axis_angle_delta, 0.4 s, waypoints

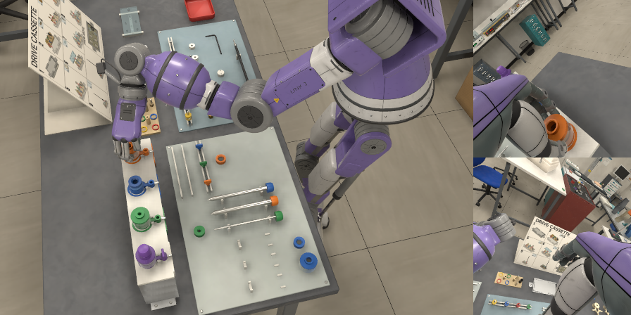R 356 3 479, 0 0 -100, 100 0 0, 96, tips 15 -12 123, 21 106 124, 4 106 125, -13 107 122. L 525 263 157, 0 0 -100, -2 -100 0, 33, tips 16 -22 124, 24 -70 125, 6 -69 125, -10 -40 61. Base. Camera 191 944 1141, 6 -57 -82, -99 -11 0

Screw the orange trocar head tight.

right position: 0.0 0.0 0.0
left position: 0.0 0.1 0.0; rotation: 0.00 0.00 -1.00 49.7; gripper: 1.8; thumb: 0.0 -2.2 -0.5; index: -0.2 1.2 -0.3; middle: 0.0 1.1 -0.3; ring: 0.0 -0.1 -0.5
base: 0.0 0.0 0.0
